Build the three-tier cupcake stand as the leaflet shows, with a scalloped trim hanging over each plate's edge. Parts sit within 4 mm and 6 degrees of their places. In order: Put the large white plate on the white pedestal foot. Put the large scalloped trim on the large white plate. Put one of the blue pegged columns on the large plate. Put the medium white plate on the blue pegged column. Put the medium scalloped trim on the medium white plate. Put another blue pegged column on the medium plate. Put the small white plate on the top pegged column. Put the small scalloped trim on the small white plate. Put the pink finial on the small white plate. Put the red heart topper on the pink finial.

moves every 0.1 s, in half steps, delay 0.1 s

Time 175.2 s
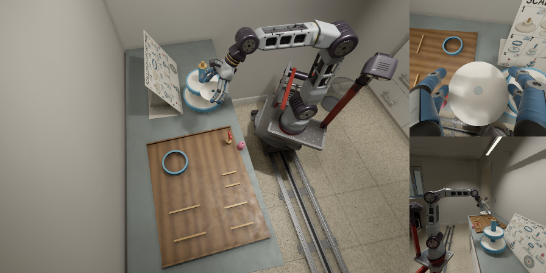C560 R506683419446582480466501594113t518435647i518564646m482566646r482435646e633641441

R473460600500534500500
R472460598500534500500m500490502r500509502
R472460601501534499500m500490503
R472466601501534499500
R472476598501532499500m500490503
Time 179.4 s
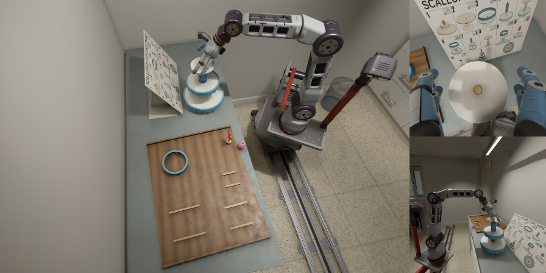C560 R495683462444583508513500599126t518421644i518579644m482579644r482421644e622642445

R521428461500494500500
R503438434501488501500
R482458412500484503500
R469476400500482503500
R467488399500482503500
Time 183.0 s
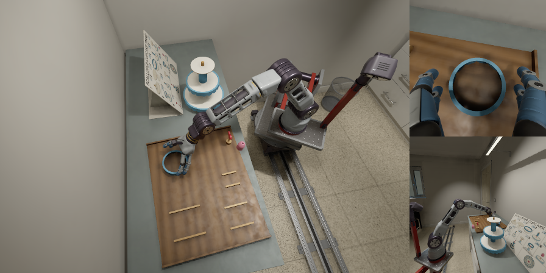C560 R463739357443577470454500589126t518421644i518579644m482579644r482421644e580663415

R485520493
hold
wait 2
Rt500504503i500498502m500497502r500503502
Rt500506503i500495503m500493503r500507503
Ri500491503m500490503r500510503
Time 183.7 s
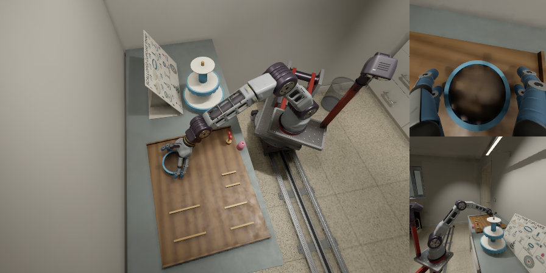C560 R460743356443577470454500589126t518421644i518579644m482579644r482421644e577666413

Rt500504501i500494502m500495502r500505502
Ri500496501m500497500r500504500
Ri500496500m500497500r500503500
Rt500502500
Rt500504500m500501500r500499500
Rt500503501i500497502m500495502r500505502
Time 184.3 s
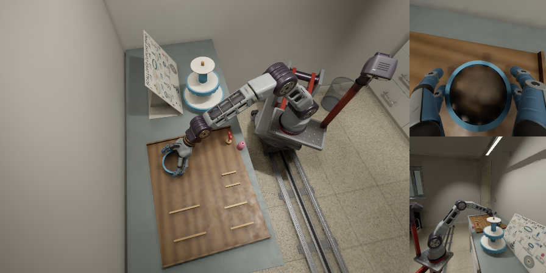C560 R460743356443577470454500589123t518429647i518568647m482570646r482431647e577666413

Rt500505502i500491503m500488503r500512503
R500490500t500504502m500487503
R500472500t500505501i500491501m500487502r500513502
R500458500
R499458499i500497500
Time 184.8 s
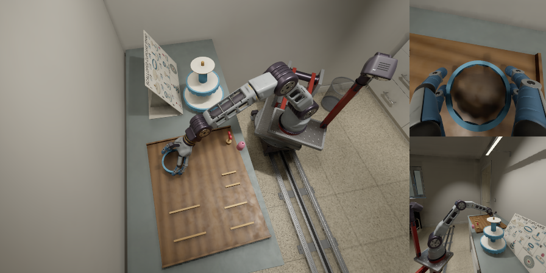C560 R460739356443577470454500589106t518436649i518558649m482568647r482433647e577665413

R500470500t500495498i500511498m500501500r500499500
Ri500511498
R500496500t500496498i500510497r500498499
Rm500499500
Rm500498500
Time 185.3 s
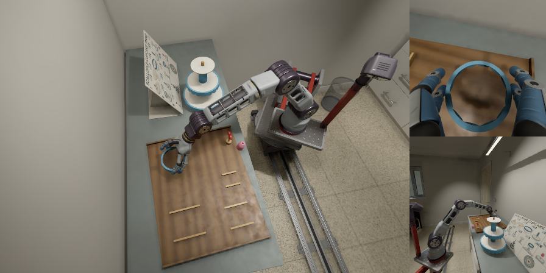C560 R460734356443577470454500589119t518432647i518567647m482570646r482431646e578664414

Rr500501501
Rm500498500r500502501
R504494510500502500500m500498501
R509484527500506500500r500503501
R514466550500510500500m500497501
R520450567501514499500r500503501
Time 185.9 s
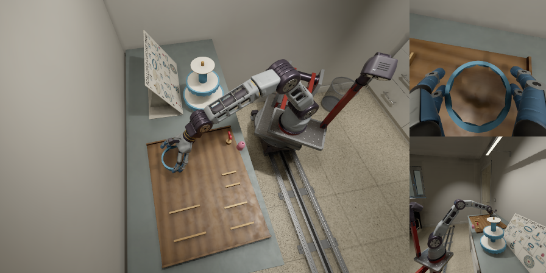C560 R461733358442577471455500590120t518432647i518568646m482569646r482430646e580663415

R524436577500518497500r500503501
R524428577500518497500r500504501
R522426576501518499500m500497501
R524426577501518499500
R525426576501518499500r500504501
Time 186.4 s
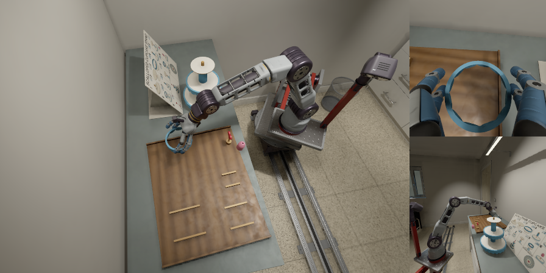C560 R466717377440577480469501595120t518432647i518568646m482569646r482431646e591654423

R524424577500518497500m500496501r500504501
R522424576500518497500
R522426576501516499500r500504501
R524426574501514499500
R522426576501514499500
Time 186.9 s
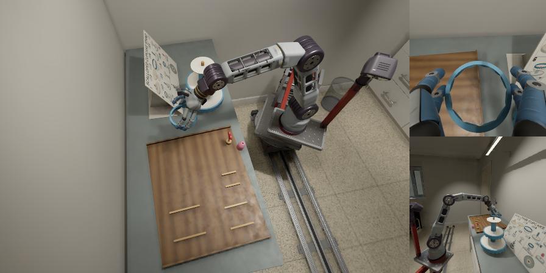C560 R472698397438578489483501599120t518432647i518568646m482569646r482431646e601648431

R522424576500512500500m500495501
R522426576500512500500r500504501
R522426578501512499500
R523430580500512497500m500495502r500505502
R525438584500510497500
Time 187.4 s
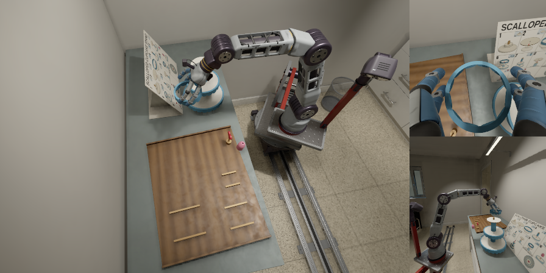C560 R478679416438578496494501600120t518432647i518568646m482568646r482431646e608645436

R527450590500512500500
R529468597500512500500
R531484603501512499500
R530502604501512499500
R531512603501512499500r500506501
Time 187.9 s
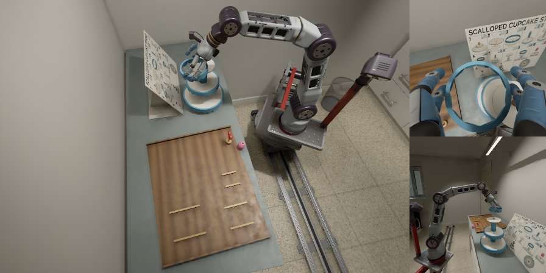C560 R486668440439579502504501600120t518432647i518568646m482568647r482431647e615644442

R529520594501512499500
R525526578501510499500
R519532551500506500500
R511538526m500494501
R504532507
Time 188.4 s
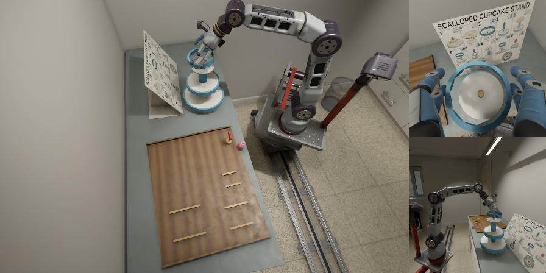C560 R492673462439579507512501599120t518432647i518568646m482569647r482432646e622642445

R500516500
hold
Rm500494502
hold
R501504499r500505502
R504512499499500501500
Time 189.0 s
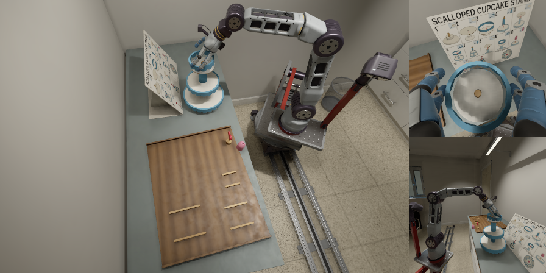C560 R493677463439579507513501599120t518432647i518568646m482568646r482432646e623642445

R506518500
R506520500
R504518499
R503518497
R501518499500500503500
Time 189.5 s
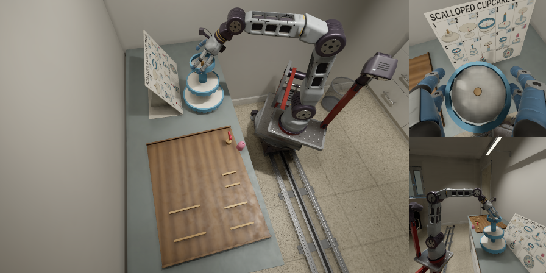C560 R494681462439579507513502599120t518432647i518568646m482568647r482431647e625642444

R503518500500500508500r500506501
R503516500501500510500m500494501
R503516500501500507500
R500514500501500504500
Rr500506502
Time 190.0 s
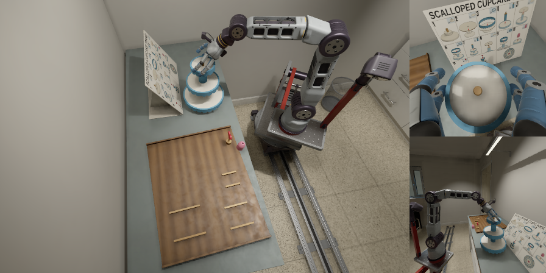C560 R494686462435575507512502599120t518432647i518568646m482568646r482432646e628641444

R500502500m500494502
hold
hold
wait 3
Rt500496500i500503500m500497502r500503502
Rt500493500i500507500m500502502r500498502
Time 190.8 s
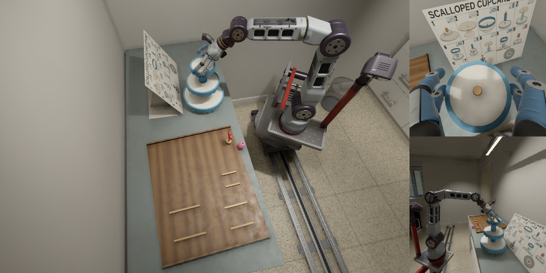C560 R494686462434575507513502599120t518432647i518568646m482568647r482432647e629641444

Rt500490498i500510498m500507500r500493500
Rt500491496i500510497m500511497r500489497
Rm500510495r500490495
Rm500506496r500494496
hold
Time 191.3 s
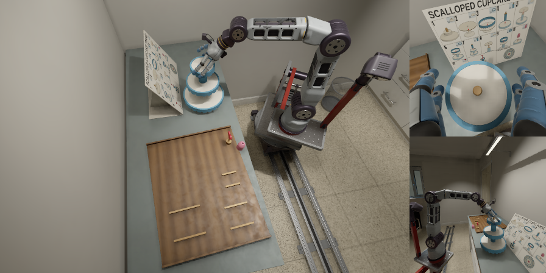C560 R494686462434575507513502599126t518421643i518580644m482578645r482422645e629641444

Rt500499500i500500499
hold
hold
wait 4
R510486499
R518470499
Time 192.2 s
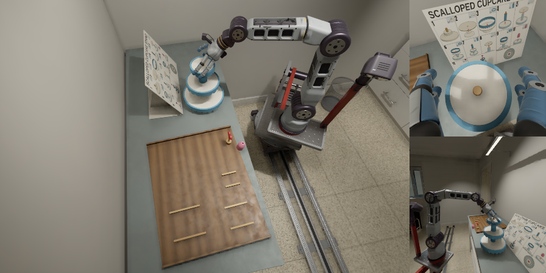C560 R494686462434575507513502599126t518419643i518581643m482581643r482419643e629641444

R527454496
R530450497
R527456496
R518468499
R510484499
